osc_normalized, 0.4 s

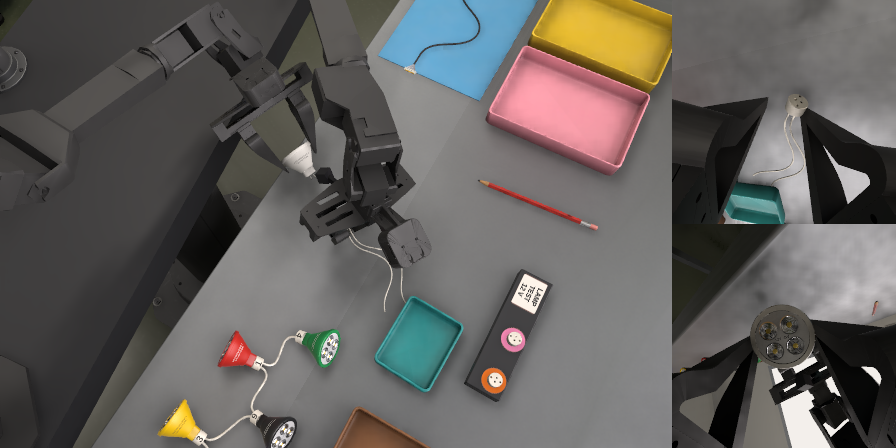R 302 25 54, 68 -35 -65, 53 85 10, 46. L 402 -43 16, -11 -17 -98, 54 82 -21, 32. Camera 519 -287 729, -18 33 -93, 92 39 -4

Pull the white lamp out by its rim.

[0.120, -0.208, 0.111, 0.012, 0.034, 0.014, -0.09, 0.125, 0.208, 0.263, -0.037, -0.042, -0.042, 0.02]
